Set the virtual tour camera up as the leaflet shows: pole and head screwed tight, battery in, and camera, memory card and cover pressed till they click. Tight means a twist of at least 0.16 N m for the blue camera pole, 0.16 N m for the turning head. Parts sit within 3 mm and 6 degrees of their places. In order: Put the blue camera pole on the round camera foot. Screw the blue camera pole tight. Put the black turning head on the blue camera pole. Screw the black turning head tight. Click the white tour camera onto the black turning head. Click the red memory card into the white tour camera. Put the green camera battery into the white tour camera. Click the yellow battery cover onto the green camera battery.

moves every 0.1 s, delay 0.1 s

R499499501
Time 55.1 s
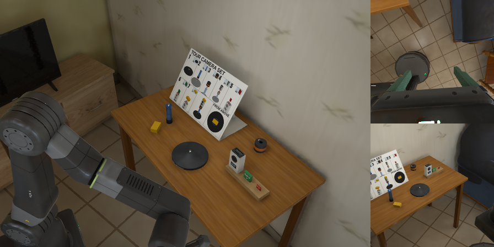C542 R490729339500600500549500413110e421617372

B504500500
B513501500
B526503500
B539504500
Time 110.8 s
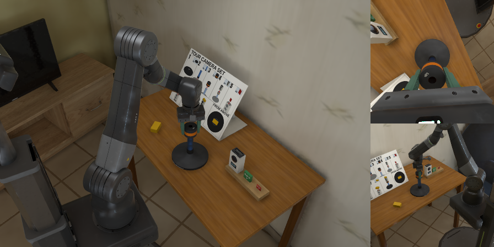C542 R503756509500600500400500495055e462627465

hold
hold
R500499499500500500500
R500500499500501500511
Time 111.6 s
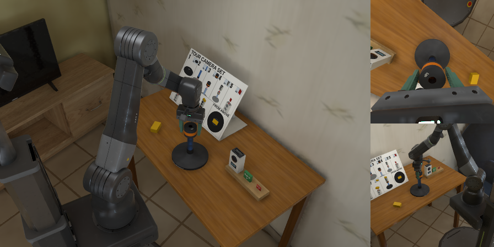C542 R503756509500600500403500525066e462627466

R499499499500475500500
R500499500500453500500
R500499500501444500500
R499499499501442500500
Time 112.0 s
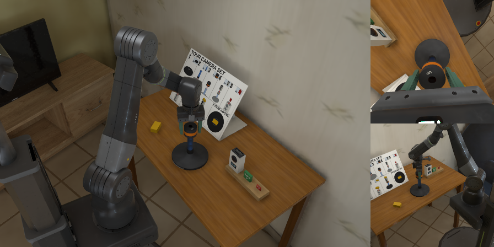C542 R503756510500600500403500477066e462627466

R499499498500442500500
R500499499500442500500
R500500499500442500500
R500500499500442500500
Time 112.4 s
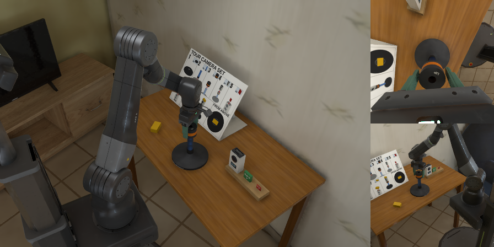C542 R503756509500600500456500410066e462627465

R500499499500441500500
R500499499500441500500
R499499499500442500500
R499499499500442500500
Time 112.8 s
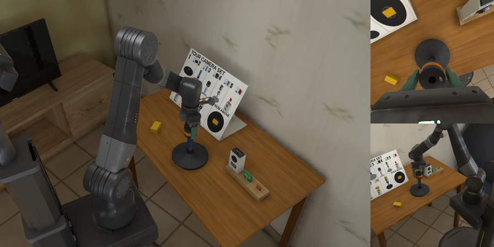C542 R503756509500600500542500409066e462627465

R500499499500442500500
R500499499500442500500
R500500499500442500500
R499500499500442500500
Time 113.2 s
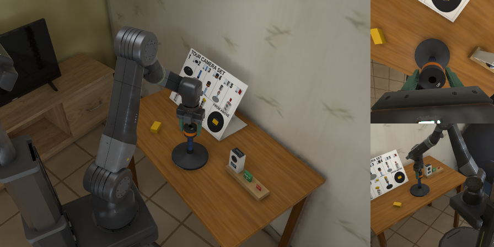C542 R503756509500600500597500476066e462627465

R500499499500442500500
R500499499500442500500
R500499499500442500500
R499499499500441500500
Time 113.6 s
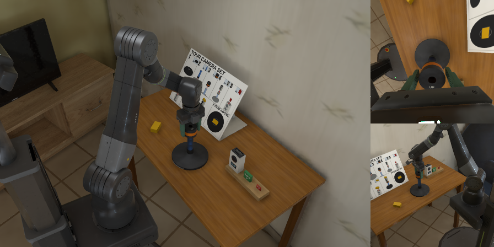C542 R503756509500600500580500560066e462627466

R499499499501441500500
R500499499501446500484
R500499499500467500500
R500500499500488500500
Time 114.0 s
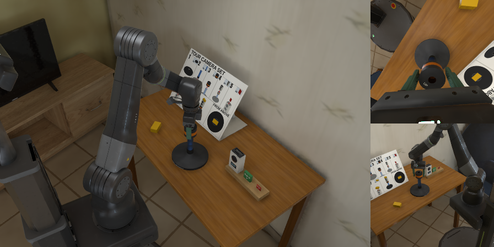C542 R503756509500600500511500599066e462627465

hold
hold
hold
hold
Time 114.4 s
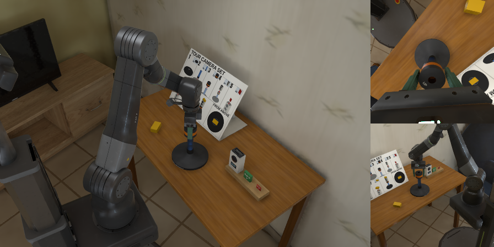C542 R503756509500600500507500600055e462627466

hold
R499499499500505500500
R499499499500525500500
R499499499500547500500
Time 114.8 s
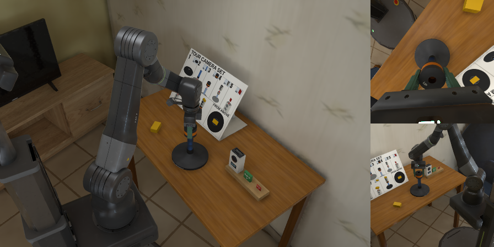C542 R503756509500600500515500599056e462627466

R499499499500556500500
R499499499500558500500
R500499499500558500500
R500499499500558500500
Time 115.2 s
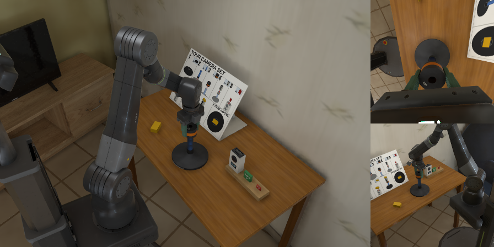C542 R503756509500600500584500554056e462627465

R499499499500558500500
R499499499500558500500
R499499499500559500500
R499499499500559500500
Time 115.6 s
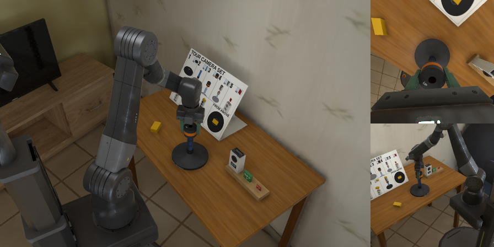C542 R503756509500600500595500469056e462627466

R499499499500558500500
R499499499500558500500
R499499499500558500500
R499499499500558500500
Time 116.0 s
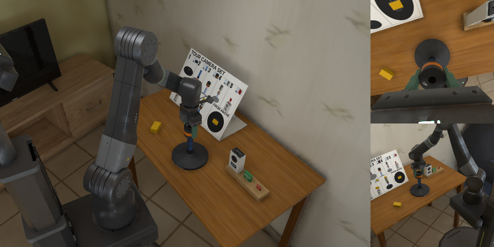C542 R503756509500600500536500407056e462627466

R499499499500558500500
R499499499500559500500
R499499499500559500500
R499499499500558500500
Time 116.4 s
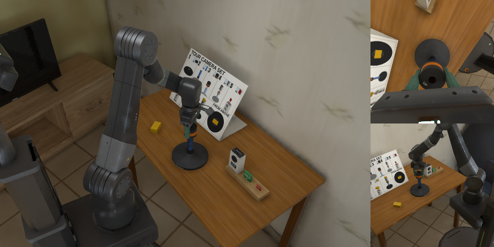C542 R503756509500600500450500413056e462627466

R499499499500558500500
R499499499500558500500
R499499499500558500500
R499499499500554500500
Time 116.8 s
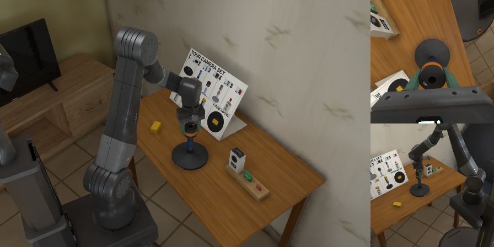C542 R503756509500600500401500484056e462627466

R499499499500534500500
R499499499500512500500
hold
hold
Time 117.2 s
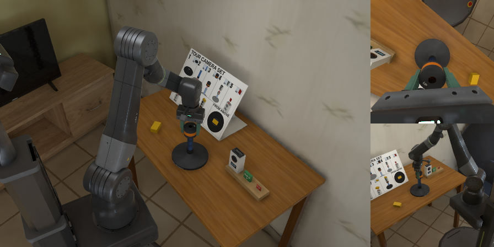C542 R503756509500600500403500525056e462627466

R499499499500500500510
hold
hold
hold
R500499499500496500500
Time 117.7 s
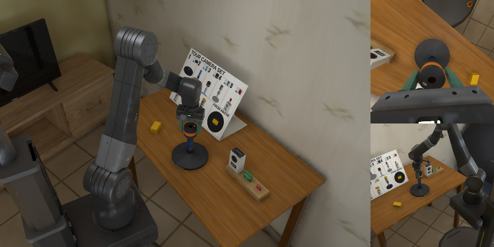C542 R503756509500600500403500525066e462627466

R500499499500475500500
R500499499501453500500
R500499499501444500500
R500499499500442500500
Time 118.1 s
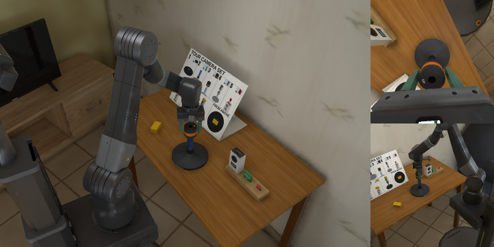C542 R503756509500600500403500478066e462627466

R500500499500442500500
R500500499500442500500
R499499499500442500500
R499499499500442500500
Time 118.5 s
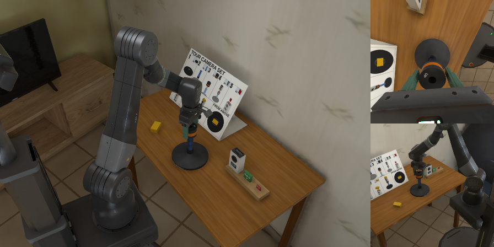C542 R503756509500600500456500410066e462627466

R500499499500442500500
R500499499500441500500
R500499499500441500500
R500499499500442500500
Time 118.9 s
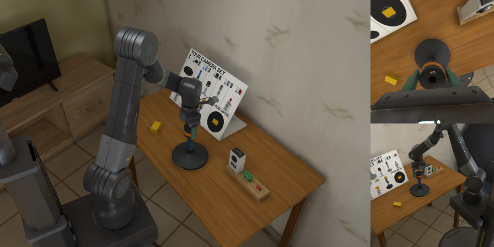C542 R503756509500600500542500409066e462627466

R500500499500442500500
R499500499500442500500
R499499499500442500500
R500499499500442500500
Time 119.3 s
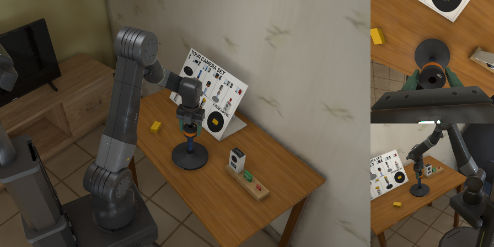C542 R503756509500600500597500476066e462627466

R500499499500442500500
R500499499500442500500
R499499499500441500500
R499500499501441500500
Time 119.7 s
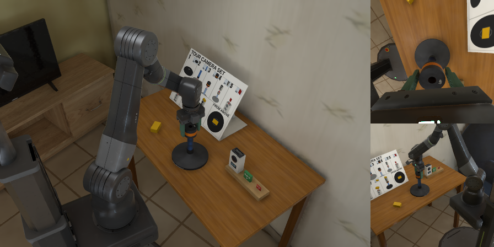C542 R503756510500600500580501560066e462627466

R500500499501442500500
R500499499500446500485
R500499499500467500500
R500499499500489500500
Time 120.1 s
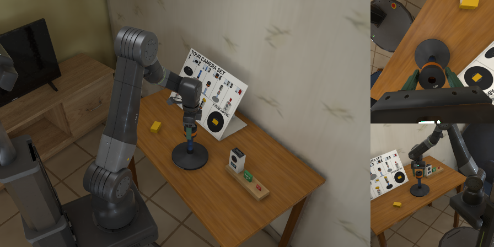C542 R503756510500600500511500599066e462627466

hold
hold
hold
R499499499500504500500
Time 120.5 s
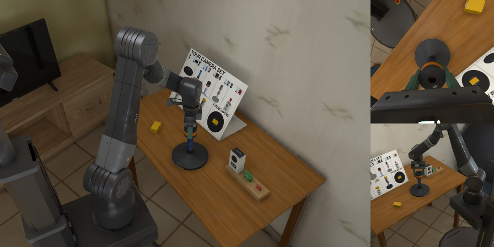C542 R503756509500600500507500600055e462627466

R499499499500524500495
R499500499500547499500
R499500499500557500500
R499500499500558500500
